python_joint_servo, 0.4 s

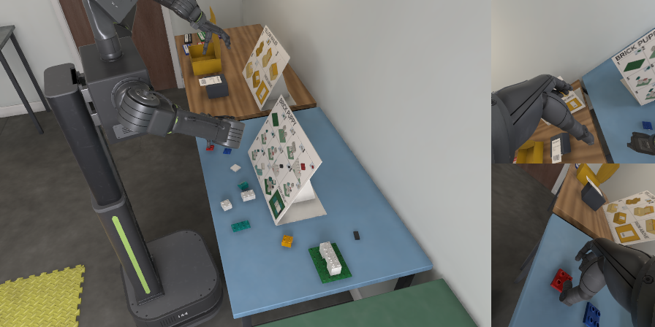R joints 57 1 -113 85 21 -43 60, 350 168 19, 0 1 -100, 52 85 1, 28, tips 13 12 90, 13 67 91, 5 37 62, -9 34 55, -18 33 50. L joints 145 57 -126 134 82 -69 76, 435 189 431, 0 0 -100, -100 0 0, 81, tips 13 10 103, 18 -89 104, 3 -90 105, -11 -90 102, -24 -88 86. Torso joints 816. Base. Camera 30 -1092 1020, 27 70 -66, 91 -40 -6
right.servo_j([0.996, 0.015, -1.970, 1.492, 0.373, -0.750, 1.050])
right.gripper.move(0.028)
right.move_thumb(0.013, 0.012, 0.090)
right.move_index(0.013, 0.067, 0.091)
right.move_middle(0.005, 0.037, 0.062)
right.move_ring(-0.009, 0.034, 0.055)
right.move_little(-0.018, 0.033, 0.050)
left.servo_j([2.524, 0.990, -2.192, 2.335, 1.439, -1.196, 1.318])
left.gripper.move(0.081)
left.move_thumb(0.013, 0.010, 0.103)
left.move_index(0.018, -0.089, 0.104)
left.move_middle(0.003, -0.090, 0.105)
left.move_ring(-0.011, -0.090, 0.102)
left.move_little(-0.024, -0.088, 0.086)
torso.move(0.816)
base.move(0.000, 0.000, 0.000)

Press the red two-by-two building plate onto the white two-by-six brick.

right.servo_j([0.950, -0.003, -1.978, 1.411, 0.346, -0.702, 1.041])
right.gripper.move(0.027)
right.move_thumb(0.013, 0.013, 0.090)
right.move_index(0.013, 0.065, 0.091)
right.move_middle(0.005, 0.037, 0.063)
left.servo_j([2.521, 0.992, -2.194, 2.331, 1.438, -1.193, 1.313])
